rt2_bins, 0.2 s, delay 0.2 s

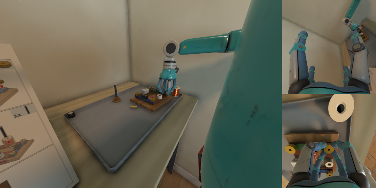R 324 -531 52, 1 -1 -100, -62 78 -1, 20, tips 0 -17 123, 17 0 122, 0 17 122, -17 0 122. L 338 -20 424, 28 -96 -7, -92 -25 -29, 126, tips 0 73 123, 73 0 123, 0 -73 123, -73 0 123. Base. Head -51 24. Camera 134 -72 251, 57 -71 -41, -78 -62 0

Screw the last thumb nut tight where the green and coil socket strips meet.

0 127 128 128 128 128 78 244 128 128 128 128 128 129 128 128 128 127 128 129 128 128 128 128 128 128 0 128 128 128 128 128 128 128 128 128 128 128 128 128 128 128 128 128
